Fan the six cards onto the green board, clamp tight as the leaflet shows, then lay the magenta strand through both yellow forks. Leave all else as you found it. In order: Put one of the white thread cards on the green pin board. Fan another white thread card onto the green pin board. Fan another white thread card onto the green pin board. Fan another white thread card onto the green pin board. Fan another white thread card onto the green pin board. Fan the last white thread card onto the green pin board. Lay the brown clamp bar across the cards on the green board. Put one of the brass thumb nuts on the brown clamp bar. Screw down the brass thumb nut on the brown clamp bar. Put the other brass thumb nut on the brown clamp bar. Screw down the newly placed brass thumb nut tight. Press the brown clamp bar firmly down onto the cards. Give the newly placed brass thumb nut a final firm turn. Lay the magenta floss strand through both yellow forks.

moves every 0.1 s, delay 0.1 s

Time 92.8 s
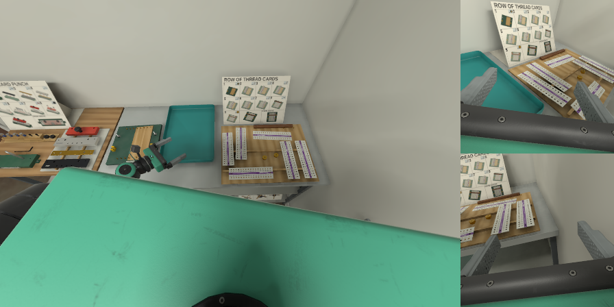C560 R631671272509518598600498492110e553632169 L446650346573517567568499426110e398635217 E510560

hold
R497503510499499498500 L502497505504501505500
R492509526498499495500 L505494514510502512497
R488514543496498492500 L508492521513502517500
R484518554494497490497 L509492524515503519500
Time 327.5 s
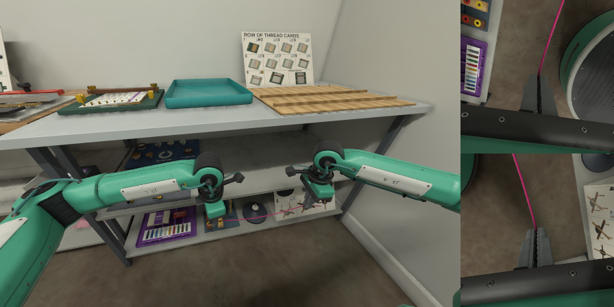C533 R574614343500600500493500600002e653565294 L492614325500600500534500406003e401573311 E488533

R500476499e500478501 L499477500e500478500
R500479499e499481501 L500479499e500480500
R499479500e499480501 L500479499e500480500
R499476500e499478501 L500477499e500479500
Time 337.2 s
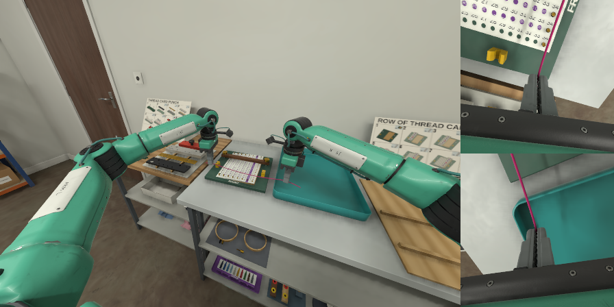C529 R561596373500600500550500587002e614554297 L482597404500600500476500403003e410559346 E521529

B542521508
B534517507
B524512505
B513506503
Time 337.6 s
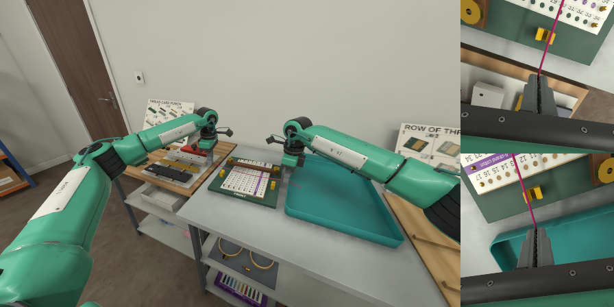C529 R561596372500600499550501587002e614554296 L482597403500600500477500403003e410558345 E521529

hold
hold
hold
hold
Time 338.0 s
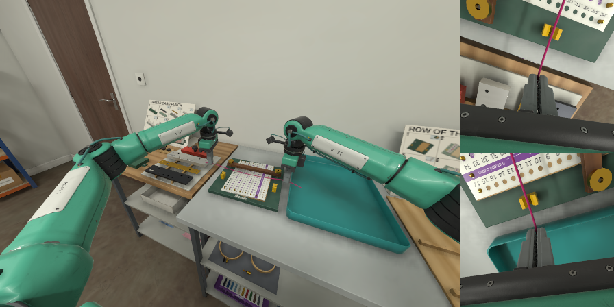C528 R561596373500600500550500587002e614554297 L482596404500600500476500403003e410559347 E521529

hold
hold
hold
R500503498 L500503498
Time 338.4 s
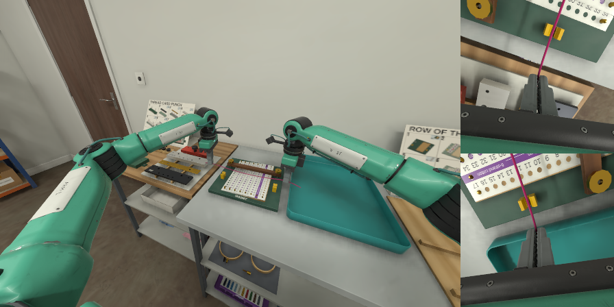C528 R561596373500600500550500587002e614554297 L482596404500600500476500403003e410559347 E521529

R500508498 L499508498
R500510497 L498511497
R500509497 L498510497
R501510497 L499510497
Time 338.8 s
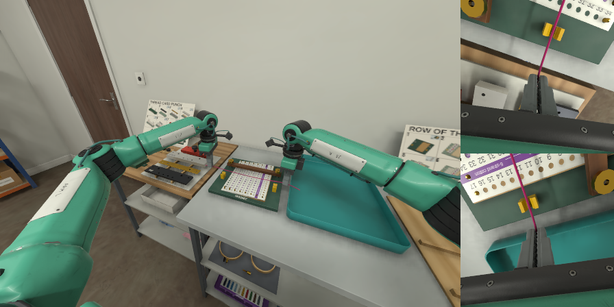C529 R561600372500600500550500587002e614556297 L481601403500600500476500403003e408561346 E521529

R501511498 L500511498
R501511498 L500512499
R500511498 L500512499
R501511499 L500512499
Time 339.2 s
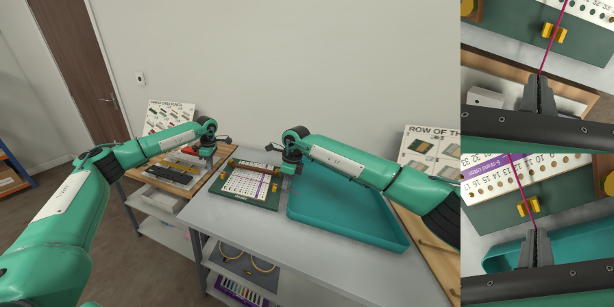C528 R561605372500600500550500587002e615559297 L481606403500600500476500403003e408563346 E521529

R501511499500500500521 L500511499501500500521
L500507499
R500501498
hold
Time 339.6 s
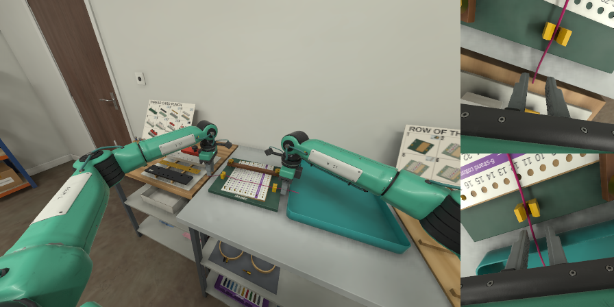C529 R561608372500600500550500587023e615560296 L481610403500600500476500403024e407564345 E521529

hold
hold
hold
hold
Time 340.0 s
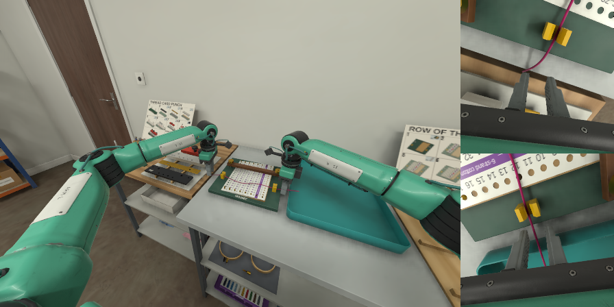C528 R561608372500600500550500587023e615560297 L481610403500600500476501403024e407564345 E521529

hold
hold
hold
hold
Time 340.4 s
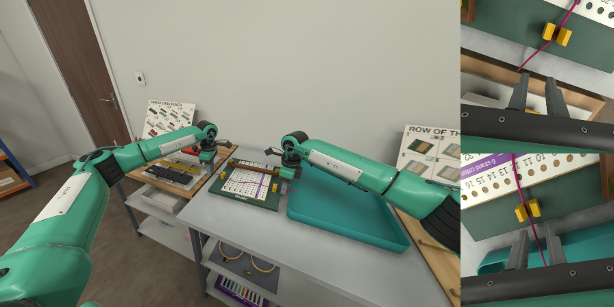C528 R561608372500600500550500587023e615560297 L481610403500600500476501403024e407564346 E521529

hold
hold
hold
hold
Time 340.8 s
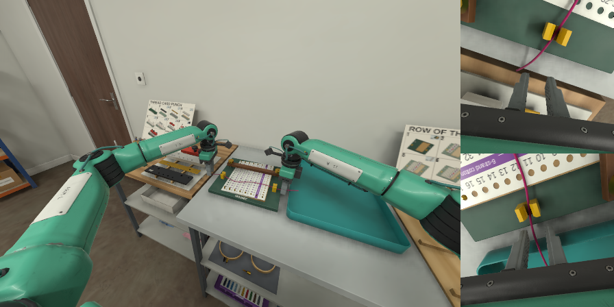C528 R561608372500600500550500587023e615560297 L481610403500600500476501403024e407564346 E521529

hold
hold
hold
hold
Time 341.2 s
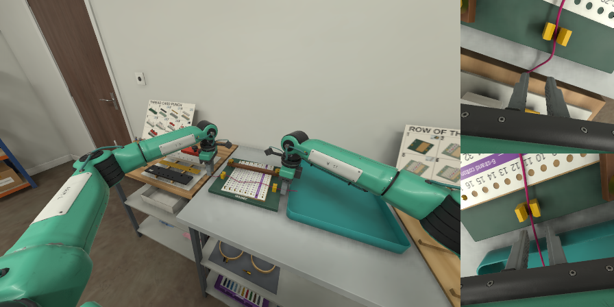C528 R561608372500600500550500587023e615560297 L481610403500600500476501403024e407564346 E521529

hold
hold
hold
hold
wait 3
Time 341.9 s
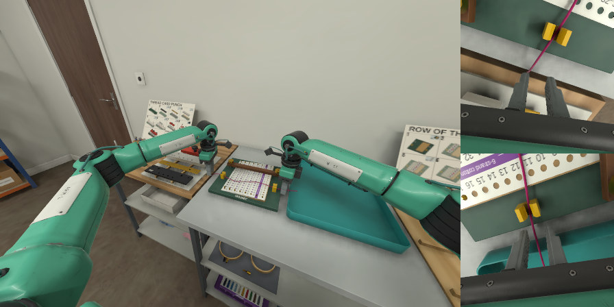C528 R561608372500600500550500587023e615560297 L481610403500600500476501403024e407564346 E521529

hold
hold
hold
R501485499 L500484498
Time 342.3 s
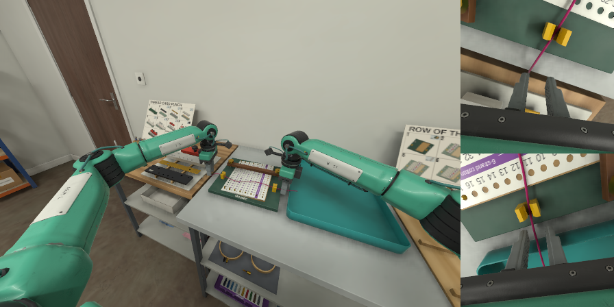C528 R561608372500600500550500587023e615560297 L481610403500600500476501403024e407564346 E521529

R502470498501500501507 L499470498500500500507
R506462491504502504500 L492462497499498495500
R511463485506504508514 L484462496498496490518
R516467479509505513500 L475467494498494485500
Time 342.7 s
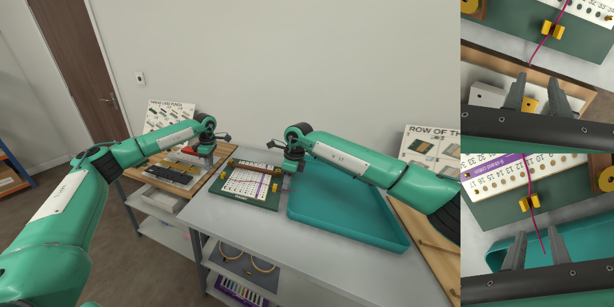C529 R562596370496600503551499586040e621555292 L478598403505600499478501402040e403560343 E521529

R518473475511506516511 L470472493497494481511
R521476472512507518500 L467475493496493479500
R520476473511507518506 L469475494497493480506
R517480478509506515500 L474479496498494483500
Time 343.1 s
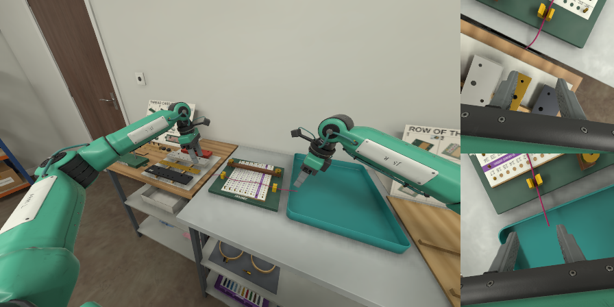C528 R570585360475594521559498580060e641559275 L466586401532595497488501401060e387562334 E521529

R513486483506505511500 L481484497498496488500
R507492491 L490492498498498493500
R503497497501500502500
hold
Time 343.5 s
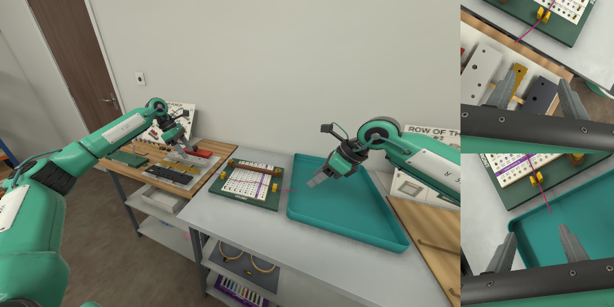C528 R574580355464588530564500577060e647562268 L459581400547588497493500400060e382563330 E521529

R500500499500500500500
hold
hold
hold
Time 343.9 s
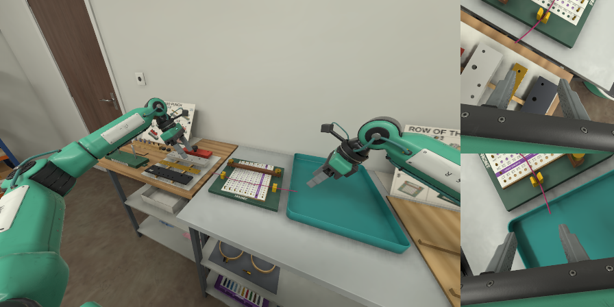C528 R574580355464588530564500577060e647562268 L459581400547588497493500400060e382563330 E521529

hold
hold
hold
hold
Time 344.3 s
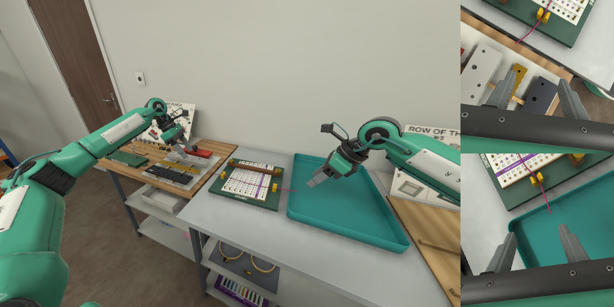C528 R574580355464588530564500577060e647562268 L459581400547588497493500400060e382563330 E521529

hold
hold
hold
hold
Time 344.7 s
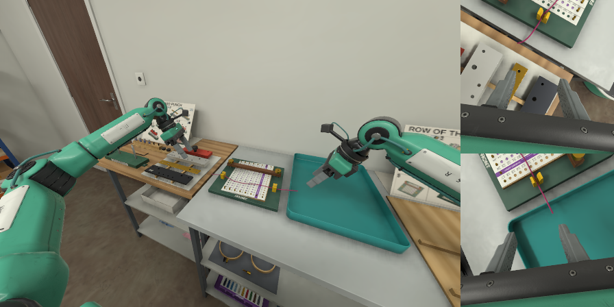C528 R574580355464588530564500577060e647562268 L459581400547588497493500400060e382563330 E521529

hold
hold
hold
hold
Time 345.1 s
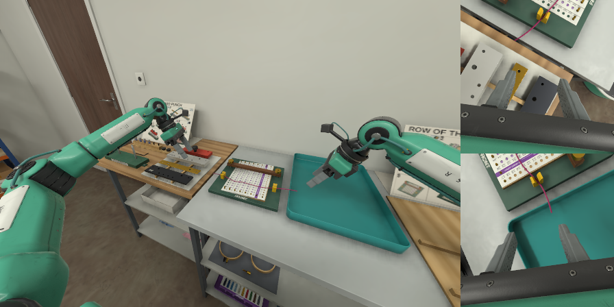C528 R574580355464588530564500577060e647562268 L459581400547588497493500400060e382563330 E521529

hold
hold
hold
hold
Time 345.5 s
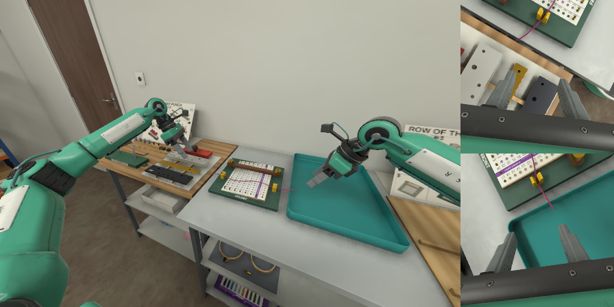C528 R574580355464588530564500577060e647562268 L459581400547588497493500400060e382563330 E521529

hold
hold
hold
hold
